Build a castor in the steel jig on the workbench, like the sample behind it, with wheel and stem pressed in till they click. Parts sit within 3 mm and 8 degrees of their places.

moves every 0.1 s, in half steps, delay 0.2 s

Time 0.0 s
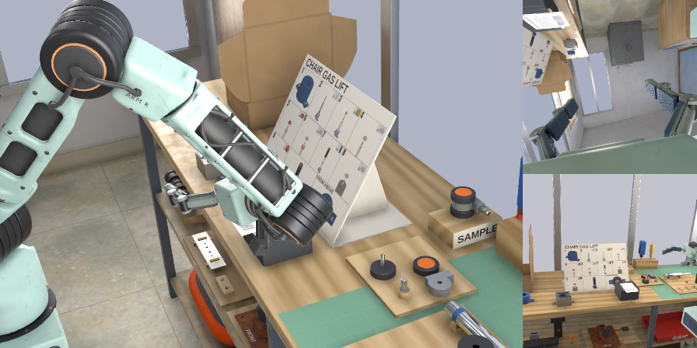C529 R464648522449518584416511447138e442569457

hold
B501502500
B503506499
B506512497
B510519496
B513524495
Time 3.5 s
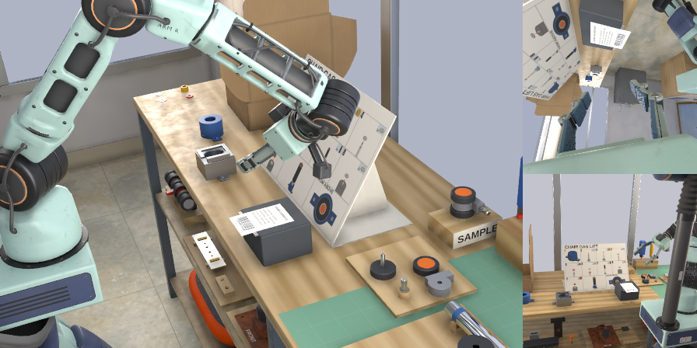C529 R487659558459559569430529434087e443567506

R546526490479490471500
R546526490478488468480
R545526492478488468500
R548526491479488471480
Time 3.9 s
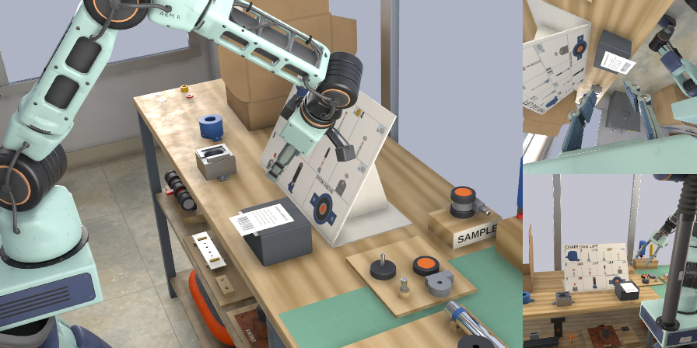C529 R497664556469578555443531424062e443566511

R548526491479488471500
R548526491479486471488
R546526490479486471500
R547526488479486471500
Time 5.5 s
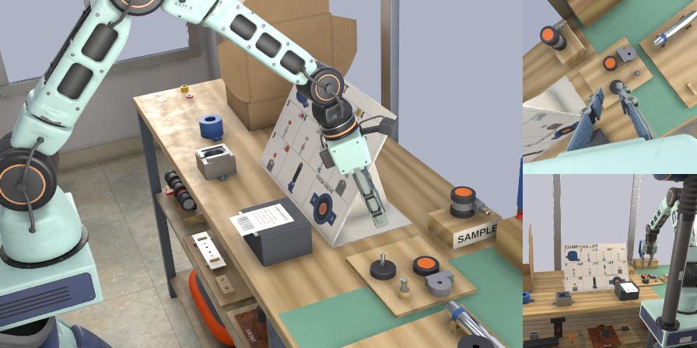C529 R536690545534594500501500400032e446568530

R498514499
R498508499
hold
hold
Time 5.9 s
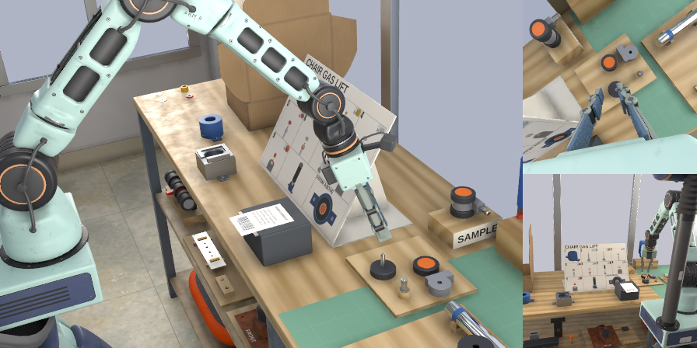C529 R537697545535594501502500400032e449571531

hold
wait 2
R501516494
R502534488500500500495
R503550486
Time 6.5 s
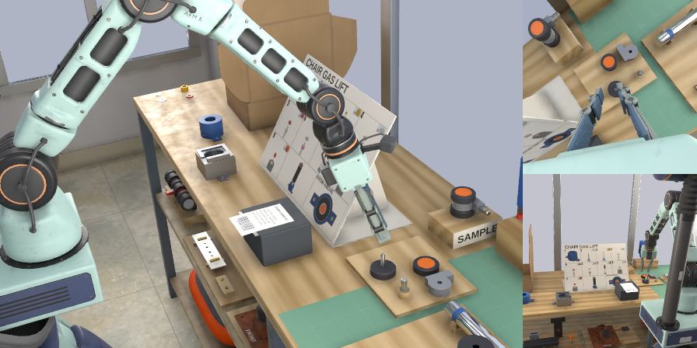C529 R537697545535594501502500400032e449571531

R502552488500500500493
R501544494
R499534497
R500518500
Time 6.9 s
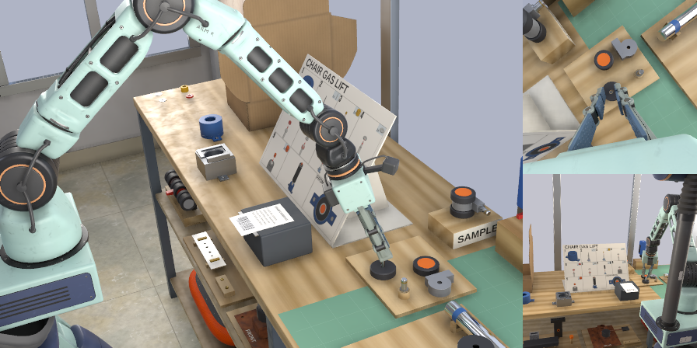C529 R537708542534594500502500400023e454576531

hold
R500500500
hold
R500500500500500500477
hold
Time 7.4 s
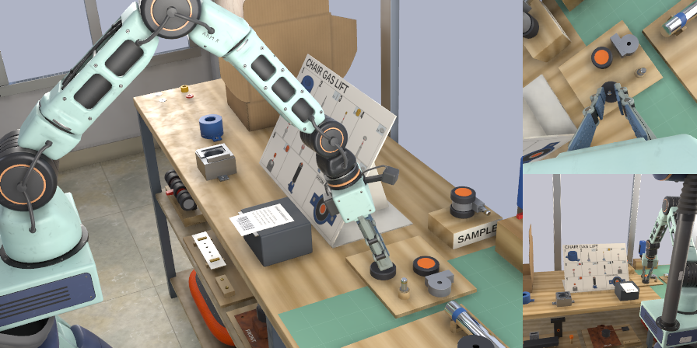C529 R537711542534594501502500400023e456578532

hold
hold
hold
hold
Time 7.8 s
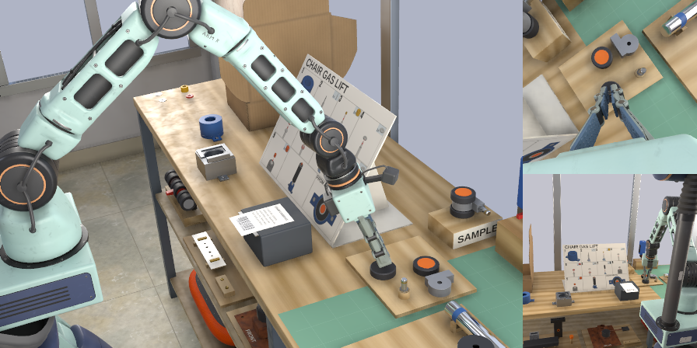C529 R537711542534594501502500400007e456578532

hold
hold
R500480500
R500458500
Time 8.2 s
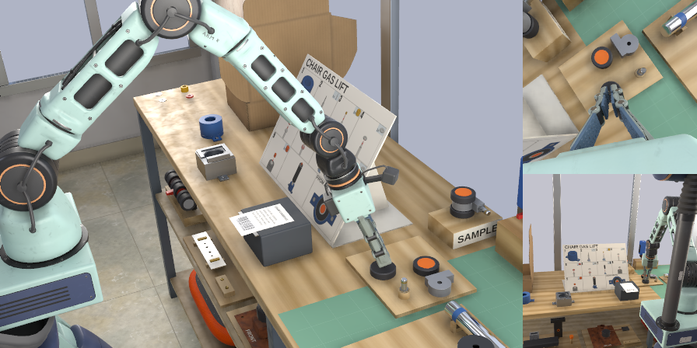C529 R537711542534594501502500400006e456578532

R496432503500496500500
R491414509500492500500
R473414526500488500500
R454426544500486500500
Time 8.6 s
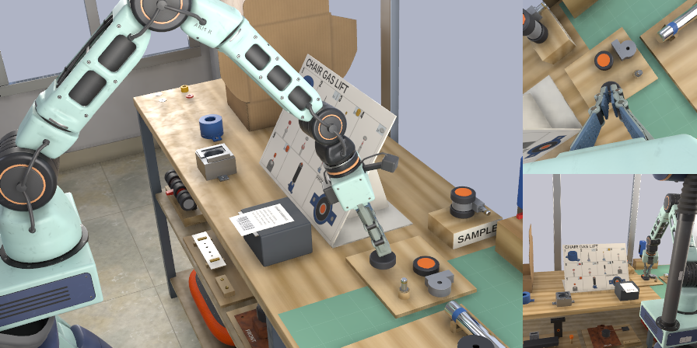C529 R537703542535594501503500400006e452574530

R437448559499484502500
R430468569499484502500
R427478574499484502500
R429480575502484501500
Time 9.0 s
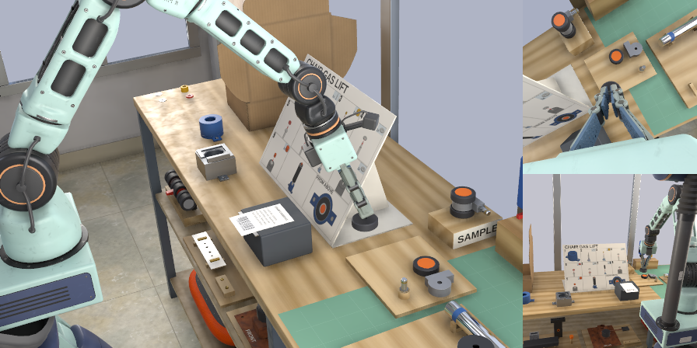C529 R530687549535594504511500401006e439563529

R432484577502486501500
R434488583499486502500
R436492586499484502500
R438492587502484501500
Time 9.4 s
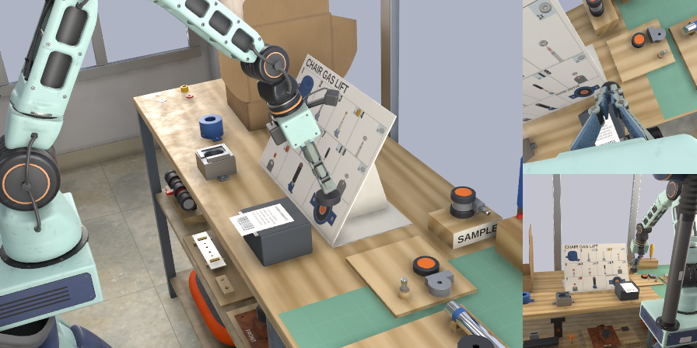C529 R514682566534594508523500403006e428558534

R441496586502486501500
R442498589500486500500
R443502592500484500500
R445504591502484501500e498506526
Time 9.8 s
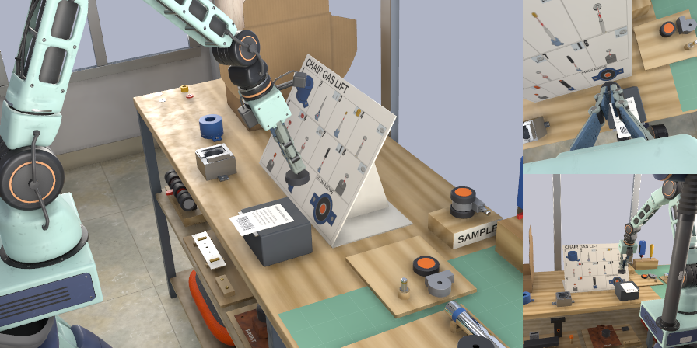C529 R499680587532594512536500407006e422556539

R447506592502484501500e501510528
R446506589502484501500
R445506591502484501500
R445510591500484500500
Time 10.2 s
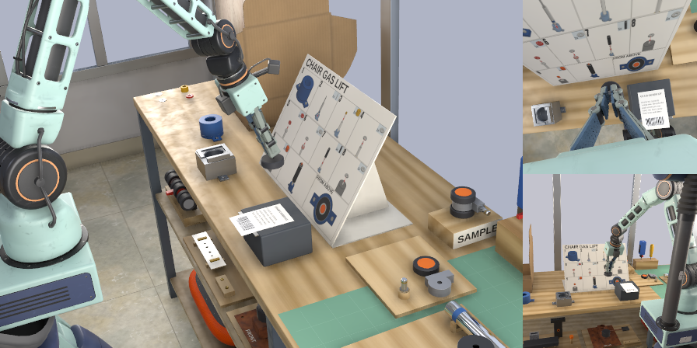C529 R487681607531594516546500411006e420558546

R445512591500486500500
R444510588502486501500
R444510588502484501500
R442510589502484501500
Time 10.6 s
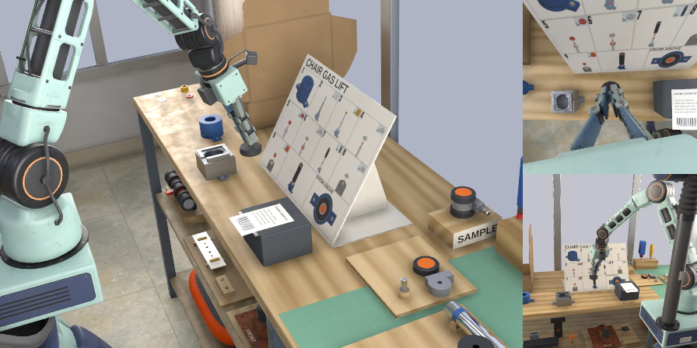C529 R475683628529594519556499417006e419561555

R441512586500484500500
R440510584501484498500
R438510583503484499500
R442512576502486501500
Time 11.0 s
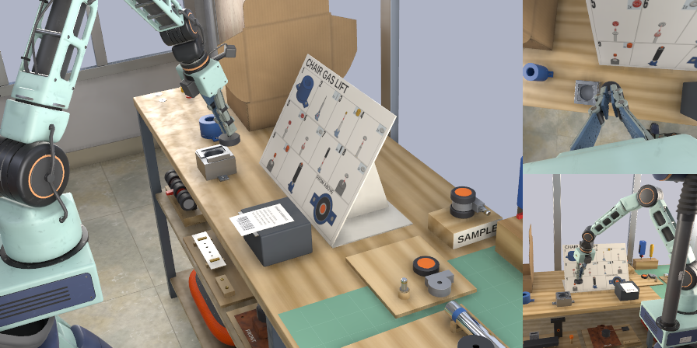C529 R462686647526594522566500425006e418567566

R458522559500490500500
R474530536500492500500
R487526516
R494518506
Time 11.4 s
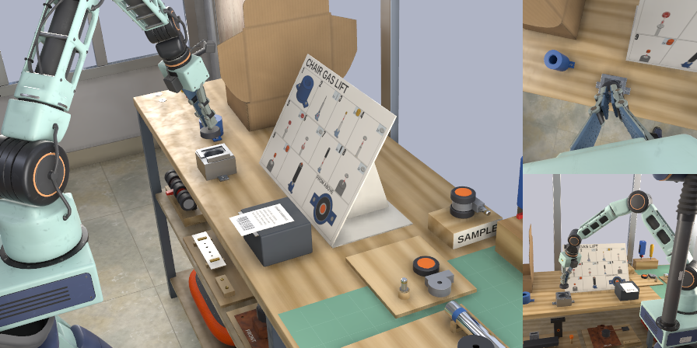C529 R450689663524594524573499431006e416573576

R499512502
R500508500
hold
hold
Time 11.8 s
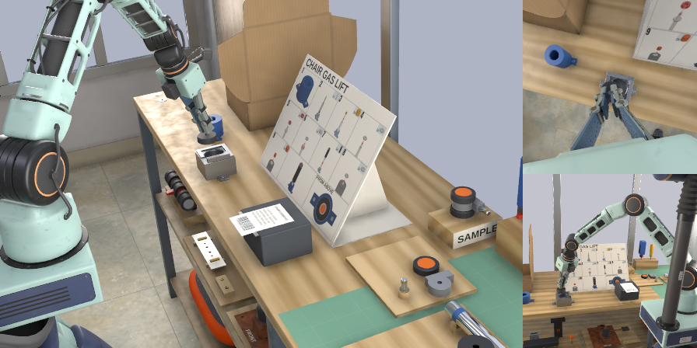C529 R448693666523594525574500433006e416576579

hold
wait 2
R513510493
R522520489501500498500
R520528488
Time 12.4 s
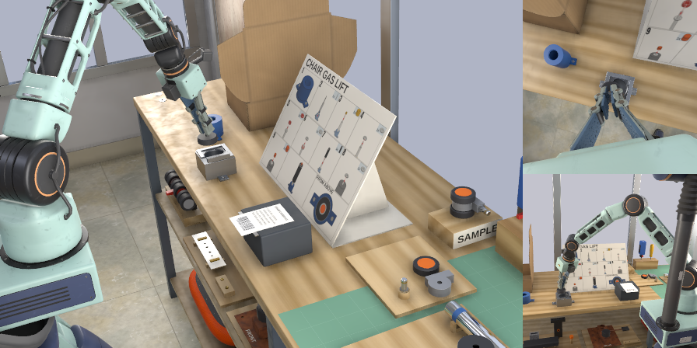C529 R448694666523594525574500433006e416576579

R511528492
R504530497
R500532500
R500530500
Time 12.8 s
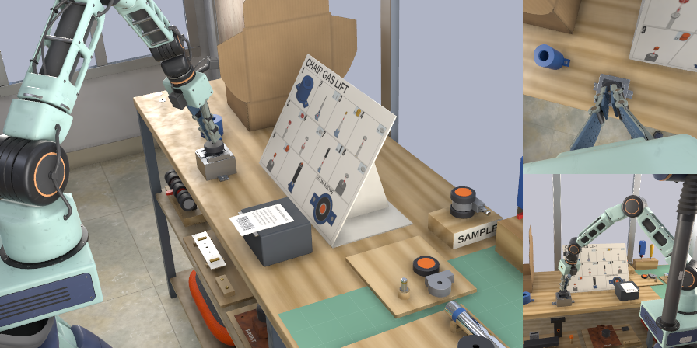C529 R452699663524594526574500433006e418578580

R503526499
R500514500
hold
hold
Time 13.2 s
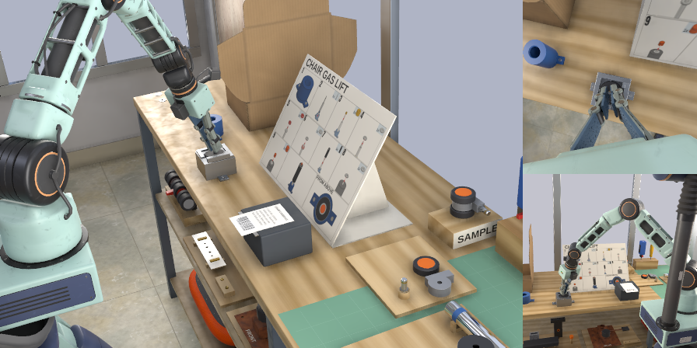C529 R452706663524594525574500433006e418581583

hold
hold
R500502500500500500515
hold
hold
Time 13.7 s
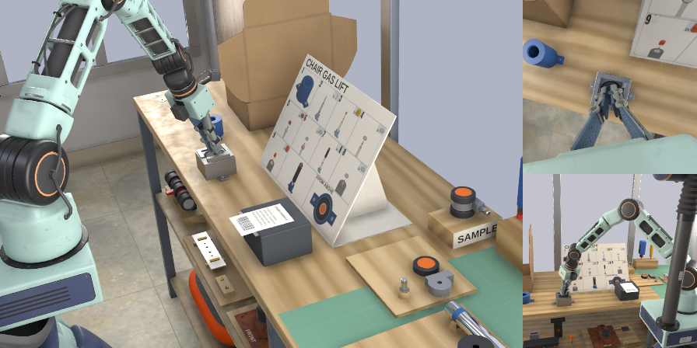C529 R452706663524594526574500433007e418581583

hold
hold
hold
R502480501
R504456497500502500500
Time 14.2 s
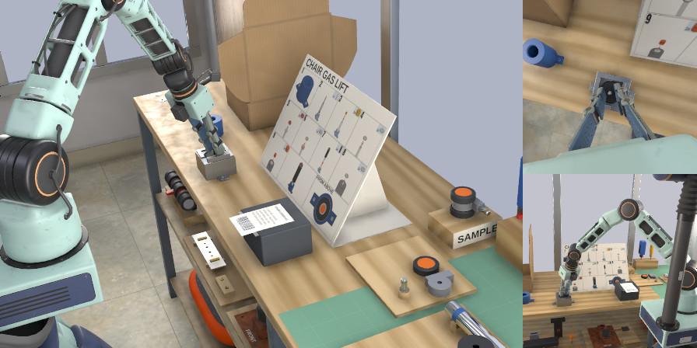C529 R452706663524594526574500433022e418581583

R511432483500512500500
R521424464500522500503
R539440439500530500500
R552462419500536500503e499462454
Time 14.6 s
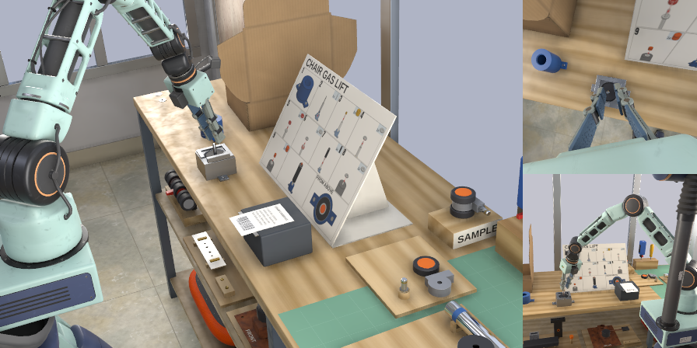C529 R454695661525594524570500429022e417576579

R558478411500538500500e502468458
R560482407500536500503e497472462
R558484406499536502500
R558484406499538502503
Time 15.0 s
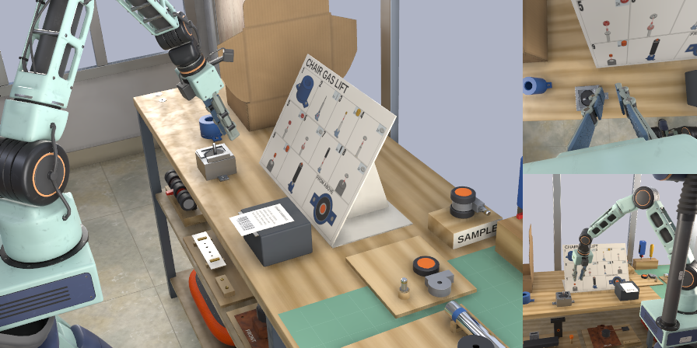C529 R465687643531593517549500413029e415567569

R558484406500538500500
R558484404498536499503
R555486405498536499500
R555488405498538499503
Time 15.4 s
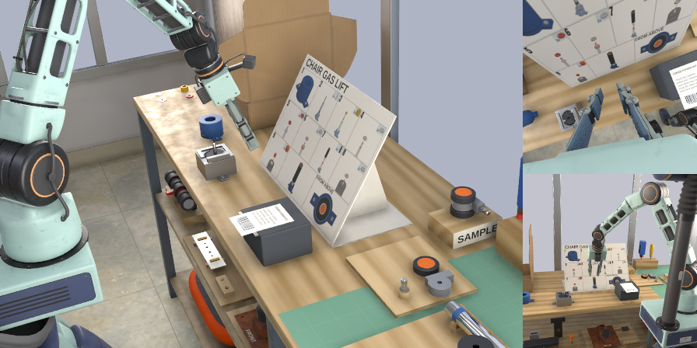C529 R478683622534594509522501403035e415562560

R556490407500536500500
R557492406499536502503
R558494406497536501500
R560496407498536499503
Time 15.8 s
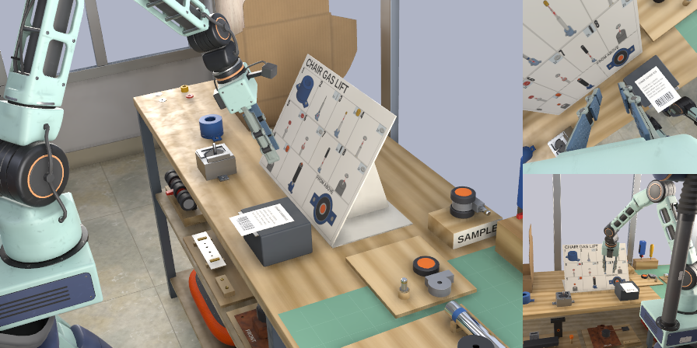C529 R490681601535594499495501400042e416559554

R561498410500536500500
R562500408500538500500
R566502408498538499503
R568506414498536499506
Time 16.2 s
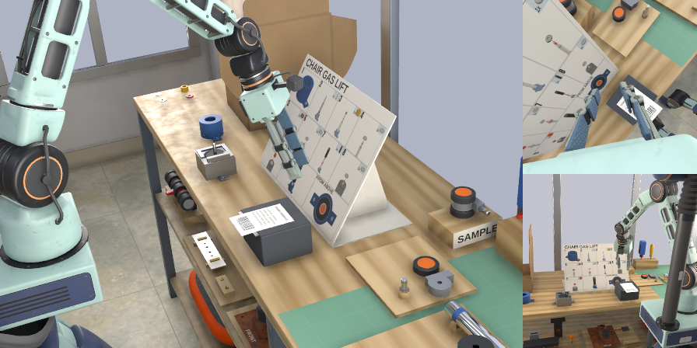C529 R503680580533594489467500406046e420559551

R569510417498536499500
R572512418499536497503
R575516422501536498500
R579518424500536500503
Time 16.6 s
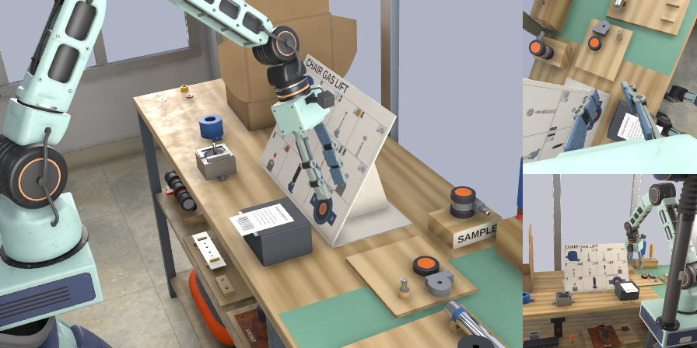C529 R518682561528594479442500419054e429563551

R583522428498536499500
R585524434499536497503
R585526437501536498500
R586530439500536500500
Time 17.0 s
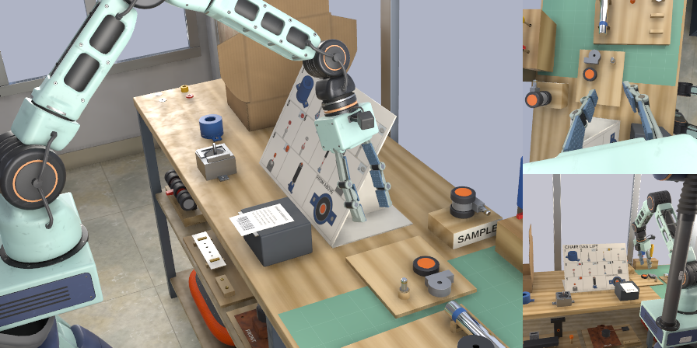C529 R535686545521593472422499438060e443573552

R586532444498534499500
R586532448499534497500
R566534460500528496500
R542538477499520497500
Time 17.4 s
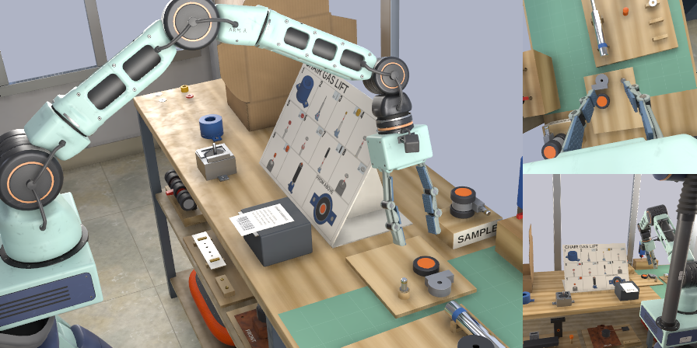C529 R551692533513593467409498459062e461592549

R523528492499510497500
R510522498
R503512499501500498500
R500508500
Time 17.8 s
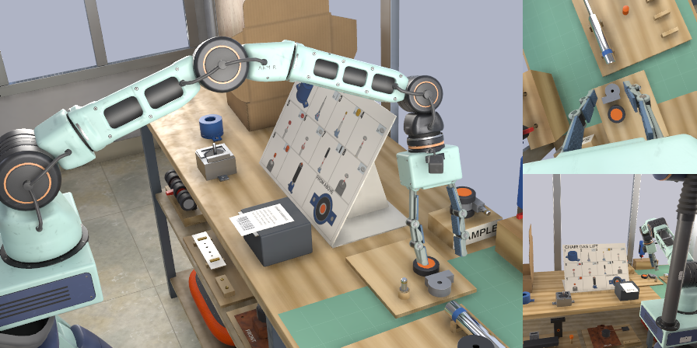C529 R562700526508593465403499475062e471609545

hold
hold
hold
hold
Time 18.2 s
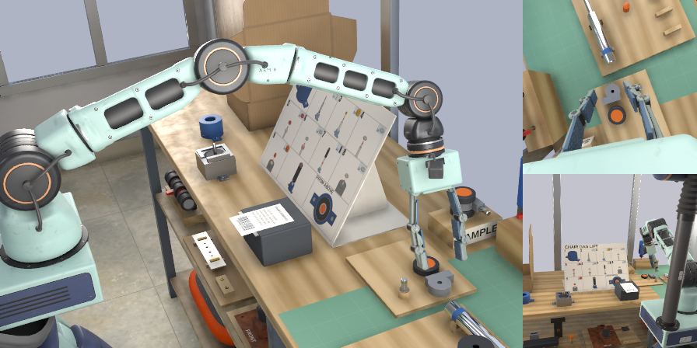C529 R562702526509593465403500475062e471610545

hold
R501514498
R499532497500502500495
R499544497
R499546497500500500493
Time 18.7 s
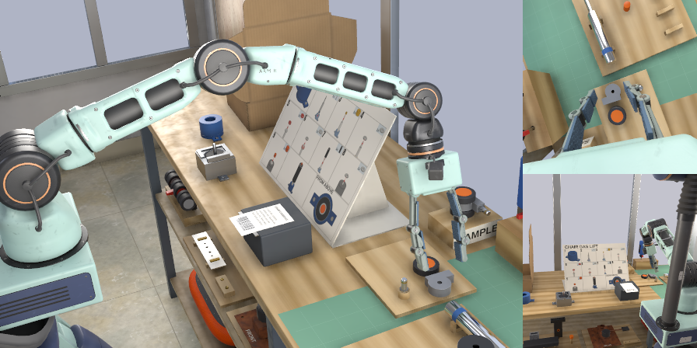C529 R562703526509593465403500475062e471611545

R501540498
R498532499
R500516500
hold
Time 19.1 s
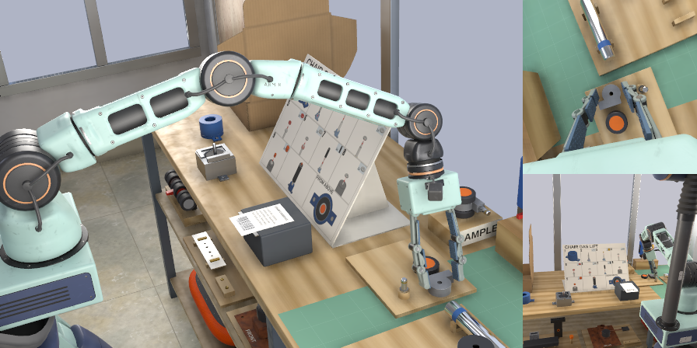C529 R562712526508593465403499475053e473616545

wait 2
R500500500500500500460
R500500500500500500460
R500500500500500500460
R500500500500500500460
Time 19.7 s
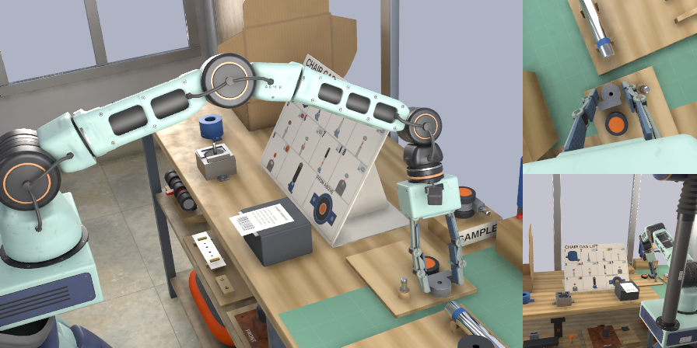C529 R562714525508593465403500475053e473617545

R500500500500500500490
R500500500500500500490
R500500500500500500490
hold
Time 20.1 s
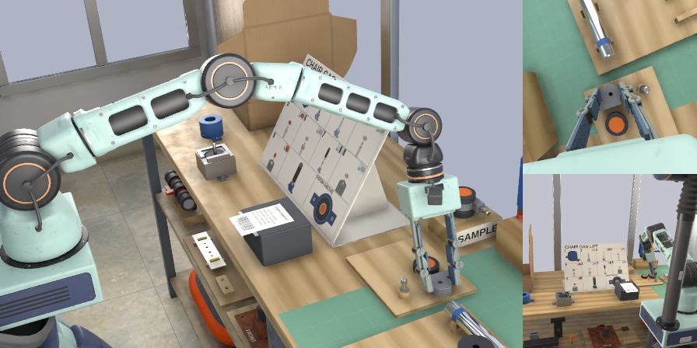C529 R562714525508593465403500475041e473617545

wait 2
R500480500
R500458500500498500500
R496436503500488500500
R492424507500478500500
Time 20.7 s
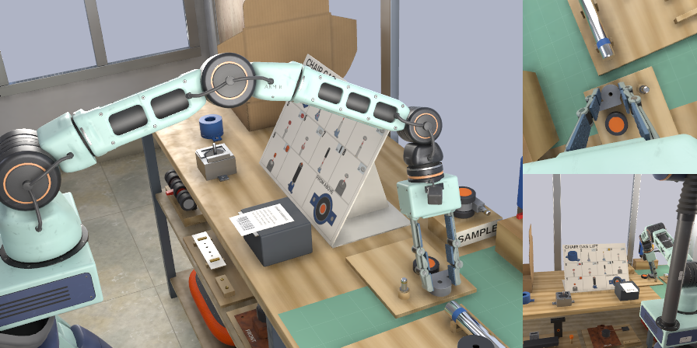C529 R562713525508593465403500475040e473616545

R484422514500470500500
R474428523500466500500
R465438531499464502500e448414500
R457444538499464502500e447420497
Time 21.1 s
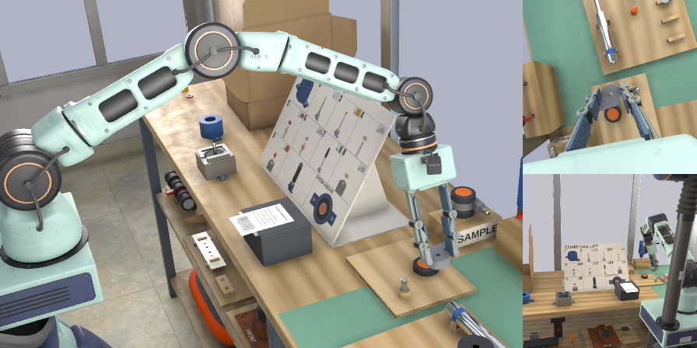C529 R560698527514593467408500461040e467601546

R452452545500464500500
R448458547500464500500
R448462547499464502500
R448464547499464502500
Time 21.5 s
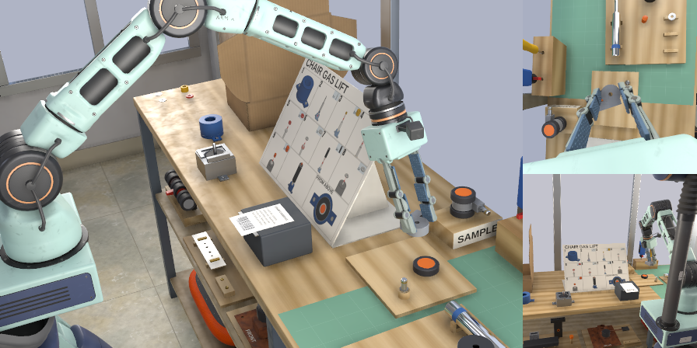C529 R553686534522593472421500439040e455582546

R447466549499464502500
R446466551499464502500
R447468553501464503500
R449472554502464501500
